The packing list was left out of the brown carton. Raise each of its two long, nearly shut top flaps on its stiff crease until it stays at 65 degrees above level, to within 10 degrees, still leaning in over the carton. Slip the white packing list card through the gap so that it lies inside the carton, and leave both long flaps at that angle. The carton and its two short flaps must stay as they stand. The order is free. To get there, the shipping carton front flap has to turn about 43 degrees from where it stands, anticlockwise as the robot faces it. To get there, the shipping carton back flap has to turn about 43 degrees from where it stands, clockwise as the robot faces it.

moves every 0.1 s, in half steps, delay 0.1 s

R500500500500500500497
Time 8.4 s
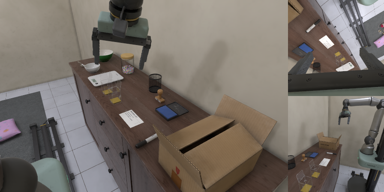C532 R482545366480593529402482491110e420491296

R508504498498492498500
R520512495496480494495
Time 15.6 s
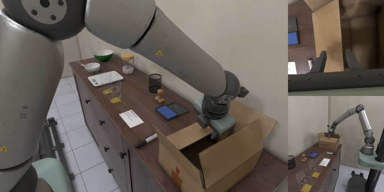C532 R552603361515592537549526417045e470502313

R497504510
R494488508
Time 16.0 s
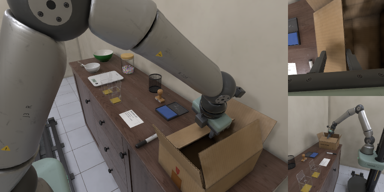C532 R551602364515591537549526417045e470502314

R492470508
R491468513498502500500
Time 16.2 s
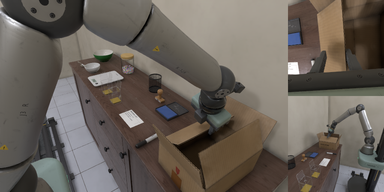C532 R551600365515592537549526417045e469502314

R489468515496500498500
R487472519494500496500
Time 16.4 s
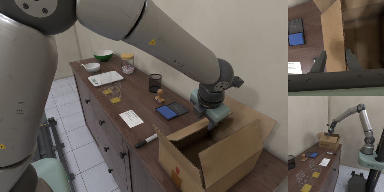C532 R549596366516592536549525416045e467500315

R489478521494500496500
R487482523492500494500
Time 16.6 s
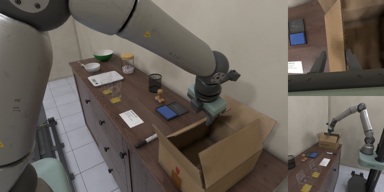C532 R548593368517592534549522416045e464499316

R489488521490500495500
R489490519488500493500
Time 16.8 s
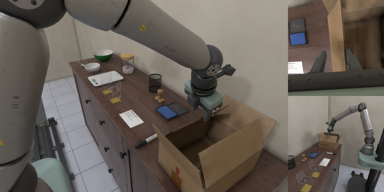C532 R547592371519593531550518415045e462499317

R493492516488500493500
R495496510
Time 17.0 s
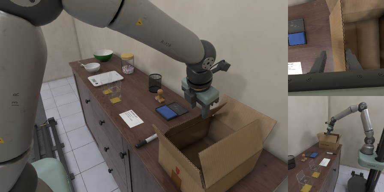C532 R545591373522594526550512415045e460498318

R498500502
hold
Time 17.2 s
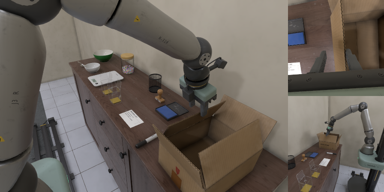C532 R545590373523594525550510414045e459498320

hold
R495474490
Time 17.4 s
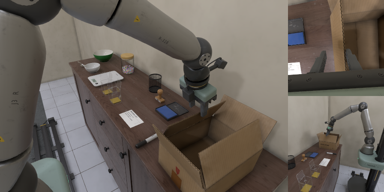C532 R545590373523594525550510414045e459498319

R487450485498500498506
R466452504
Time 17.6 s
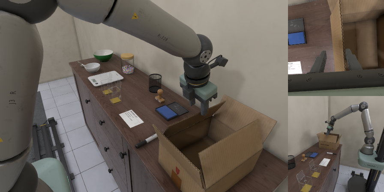C532 R544586372523594525550510414045e458497319

R448470531496500498507
R433490554496500498500
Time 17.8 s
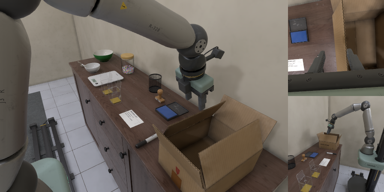C532 R540582373524594524551509414058e453496317

R426502568498498498508
R424512572498498498500
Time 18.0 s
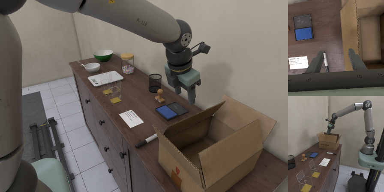C532 R532581380524594522551507414066e449495317

R424516570498500498505
R426524572498500498500
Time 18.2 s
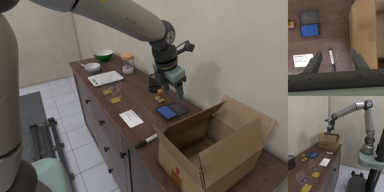C532 R523583388525594522551506414071e446494319

R428534570498498498503
R432544566498498498500
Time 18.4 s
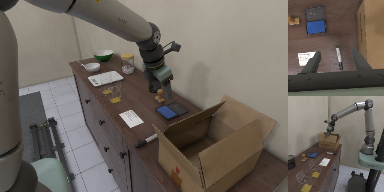C532 R515586396526594521551505414074e445494321

R433552562498500498500
R437560560500500498500
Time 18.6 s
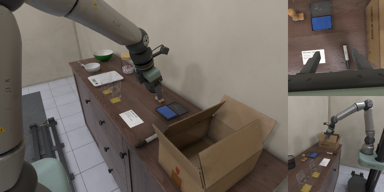C532 R507591403527594520552503415074e445495324

R441566557500500498500
R445572553498500498500
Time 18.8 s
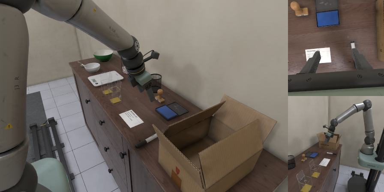C532 R500598409528594520552503415074e445496329

R445578551498498498500
R447578549
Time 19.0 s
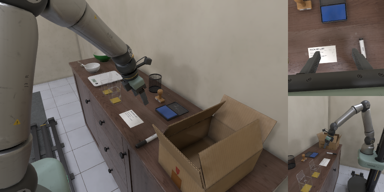C532 R494606415528594519552501415074e446498335

R451574547500500498500
R454566543
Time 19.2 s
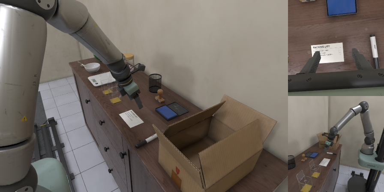C532 R488615421529594519552501415074e446502343

R462556534
R479530519
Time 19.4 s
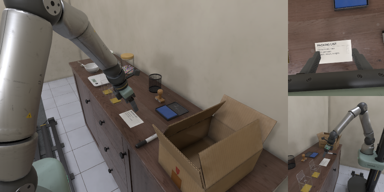C532 R483622425529594519552500415074e444505350

R494508506500498500500
hold
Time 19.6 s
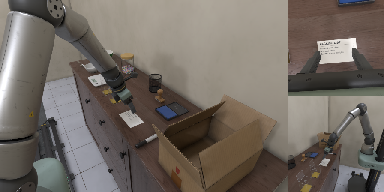C532 R481625427529594519552500415074e443507354

R500500500500500500500
hold
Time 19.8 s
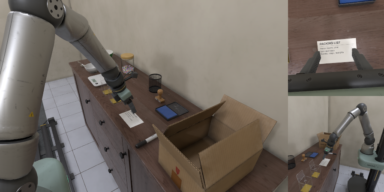C532 R481625427529594519553500415074e444507354

R502504500
R510524503
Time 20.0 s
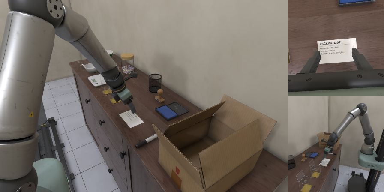C532 R481625427529594519553500415074e443507354

R517546509
R521558511
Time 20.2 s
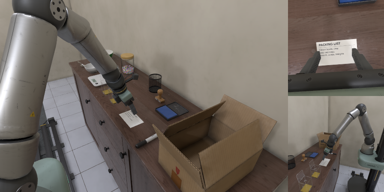C532 R483629427529594518553500415074e444508356

R519556511
R510544505
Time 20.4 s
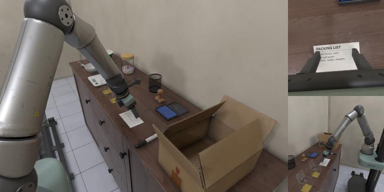C532 R485635429529594518553500415074e446512360

R502528502500498500500
R492512496500494500500
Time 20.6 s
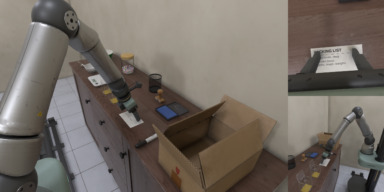C532 R486639429529594518553500415074e447515364

R484508493500488500500
R475508489500480500500
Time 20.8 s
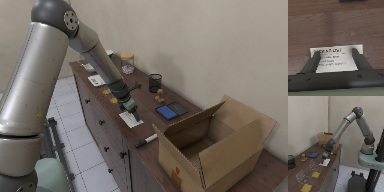C532 R485639429529594520556500417074e446515363

R469508486498476500500
R463508482498474502500
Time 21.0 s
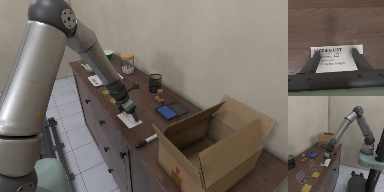C532 R483639428528593522562500421074e446514363

R459508480498470502500
R457508478498468500500
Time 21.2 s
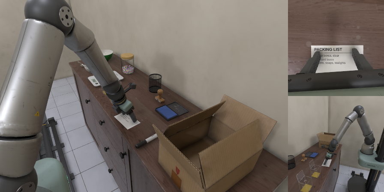C532 R479639426525594525570500428074e445513361

R457508480498468502500
R461508482498470502500
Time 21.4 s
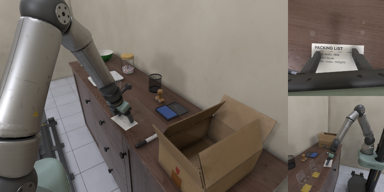C532 R474639424522593528578500437074e445511359

R465508484498474502500
R469508486498480500500
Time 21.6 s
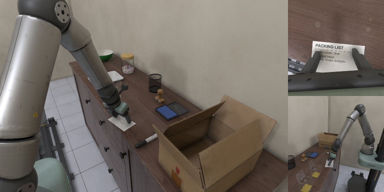C532 R471639422519593530584500446074e445510357

R477508487498484500500
R485508491498490502503
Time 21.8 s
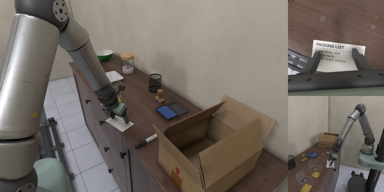C532 R468639421518593531588500452074e445509356

R494508494498496502503
hold
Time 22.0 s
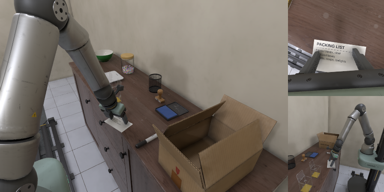C532 R467639421516593532589500454076e445508355

hold
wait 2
R496486496496500496497
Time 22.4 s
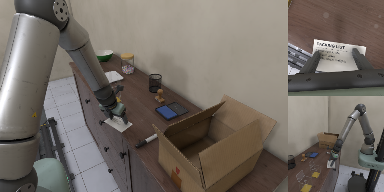C532 R467639421516594532589500454076e445508355

R490466497493500490493
R482466501489500483500
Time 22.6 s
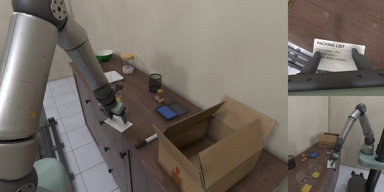C532 R466637420518594530589497454069e444508354

R476480501485502475494
R470488504482502469500
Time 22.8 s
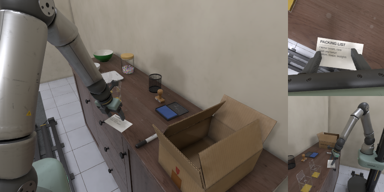C532 R463634420528593524588485455063e435506354

R470490502482500467495e437510524
R472490502482500469500e447514523
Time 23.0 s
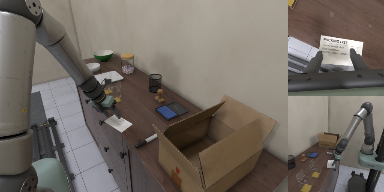C532 R460633421537591519586474456058e430507356

R474490501484502469495e449518523
R470490502484502469500
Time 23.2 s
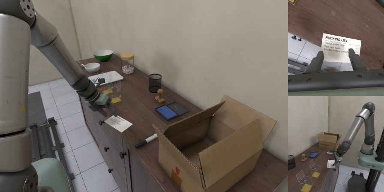C532 R458632421548587513582462457053e425508358

R470490502482500469495
R470488502482500469500
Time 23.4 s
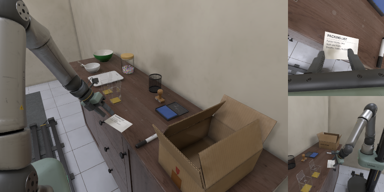C532 R454630421558581508576449460048e419510361

R472488502482502467495
R474492501482502469500
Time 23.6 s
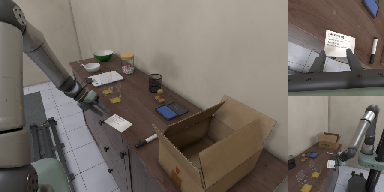C532 R451629421568574502569438464043e414513364

R474498501482500469497
R478502501482500469500
